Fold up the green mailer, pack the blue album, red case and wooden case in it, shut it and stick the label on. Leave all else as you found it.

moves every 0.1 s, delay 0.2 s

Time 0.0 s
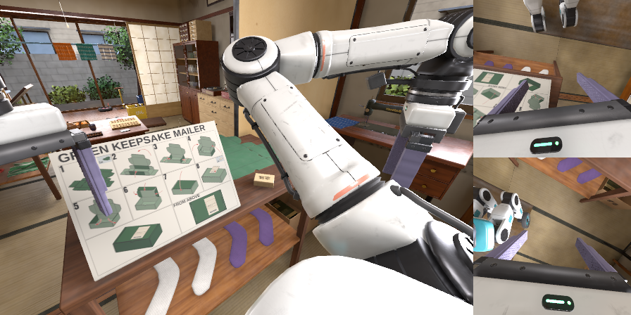C529 R580563327500600500560500580128e506508330 L435559293500600500440500420128e420505220 E446528

hold
R500498500 L500498500
R500492500e500492500 L500492500e500492500
R500485500e500484500 L500485500e500484500
R500479500e500479500 L500479500e500479500
R500474500e500477499 L500475500e501478500
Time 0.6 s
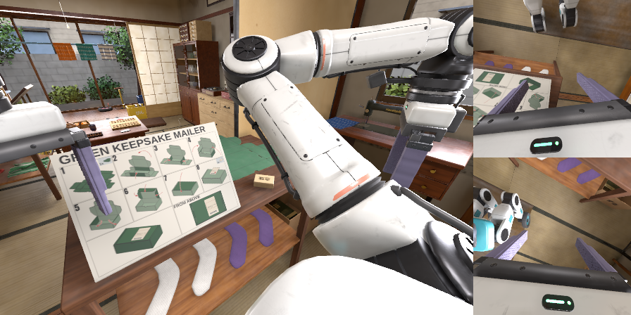C529 R580563327500600500560500580128e506508330 L435559293500600500440500420128e420505220 E446528

R500475500e501478499 L500475500e501478500
R500479500e500480500 L500478500e500480500
R500480500e500480500 L500479500e500480500
R500481500e500480500 L500481500e500480500
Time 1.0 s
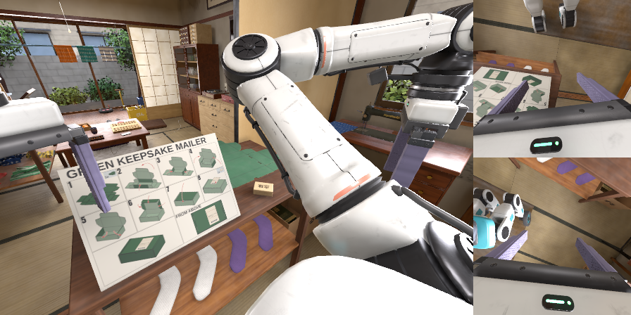C529 R580561327500600500560500580128e506508330 L435557293500600500440500420128e420504221 E446528

R500481500e500480500 L501481500e500480500
R500480500e500480500 L501480500e500480500
R500480500e500480500 L500481500e500480500
R500483500e500481501 L500483500e499481500
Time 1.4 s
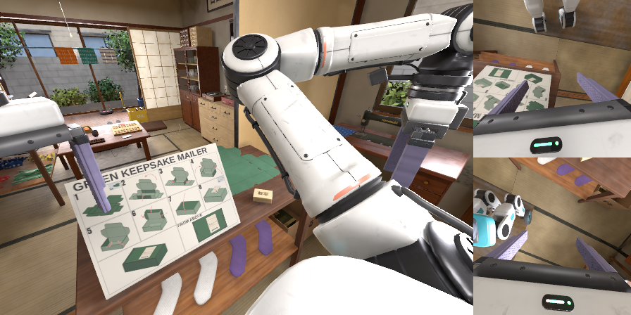C529 R580562327500600500560500580128e506509329 L435557293500600500440500420128e420505221 E446528

R500489500e499484501 L500488500e498484500
Le498492500
R500499500
hold
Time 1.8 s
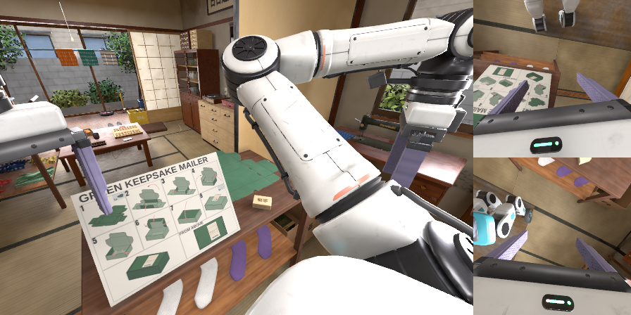C529 R580563327500600500560500580128e506509330 L435559293500600500440500420128e420505221 E446528

R500499500
hold
E503501
E520508
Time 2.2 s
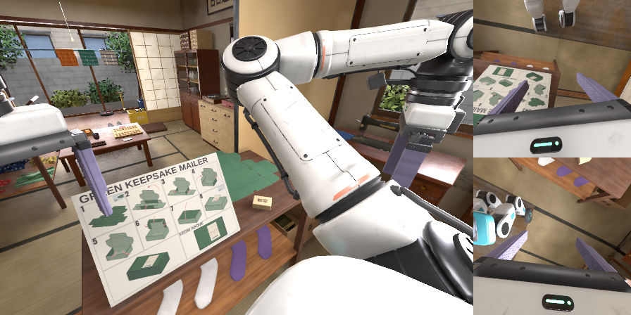C529 R580563327500600500560500580128e506508330 L435559293500600500440500420128e420505220 E446528

E549520
E583534
E612546
E629553
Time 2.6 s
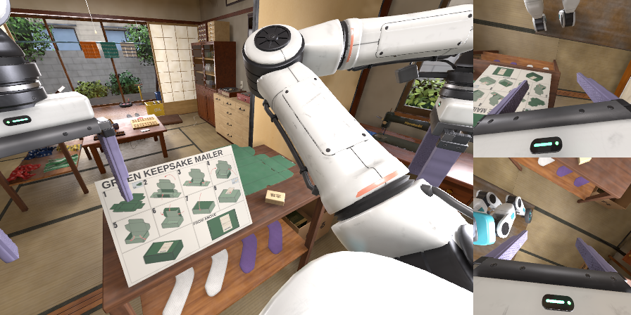C532 R592562317500600500569500572128e518507328 L444558300500600500431500428128e420504230 E453531

E632554
E620549
E595539
E559524
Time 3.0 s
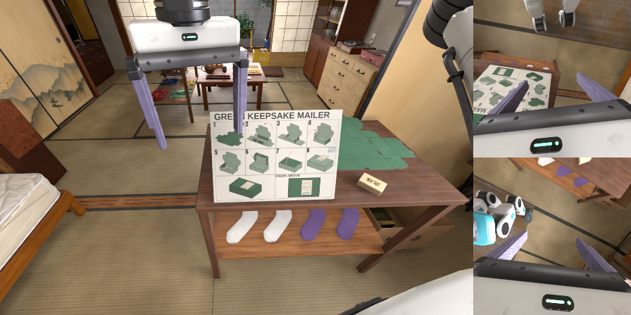C545 R626557257500600500597500526128e569502305 L490553319500600500403500474128e433498272 E485544

hold
hold
hold
hold
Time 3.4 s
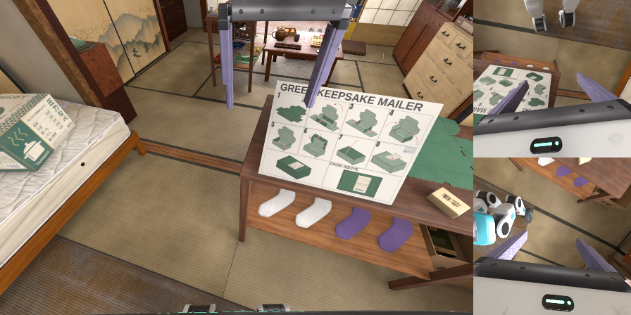C551 R629554224500600500600500500128e587499285 L515550320500600500400500500128e447496289 E500550

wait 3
B500500497
B500500491
B500500485
B500500478
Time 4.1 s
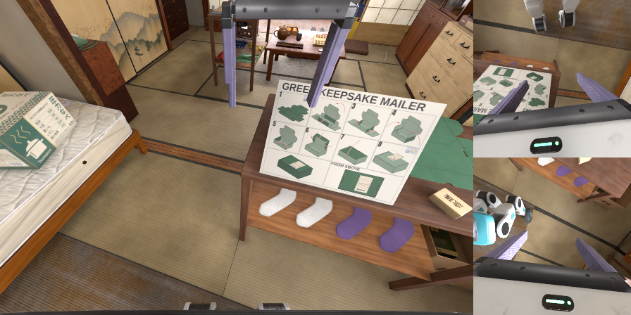C551 R629554223500600500600500499128e587499285 L515550319500600500400500501128e448496289 E500550

B500500471
R500500499 L501500500 B500500465
B500500459
B500500454
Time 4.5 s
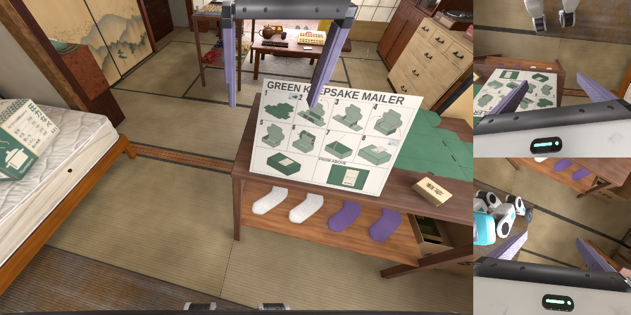C551 R629554223500600500600500499128e586499286 L515550320500600500400500501128e447496288 E500550

B500500448
B500500443
B500500438
R500500499 B500500434
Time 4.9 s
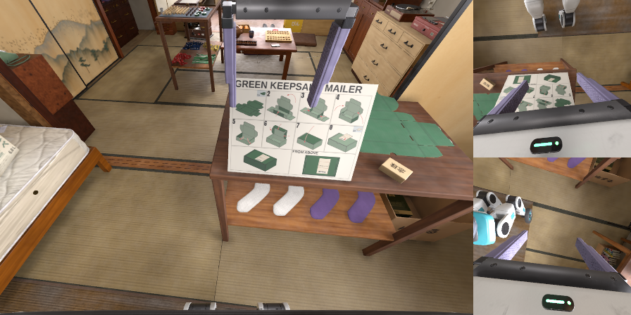C551 R629554223500600500600500499128e586499286 L515550320500600500400500501128e446496288 E500550

B500500430
L501500500 B500500427
B500500424
B500500421
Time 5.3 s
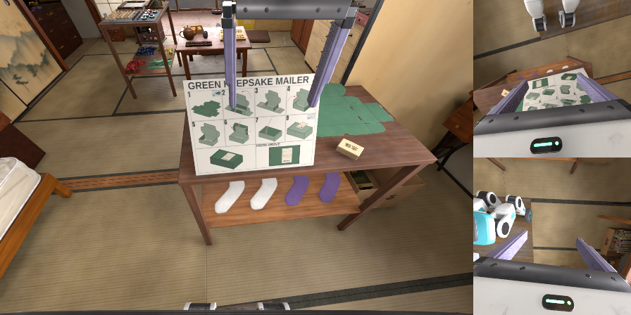C551 R629554223500600500600500499128e585499287 L515550320500600500400500501128e446496287 E500550

B500500419
B500500418
B500500418
B500500417
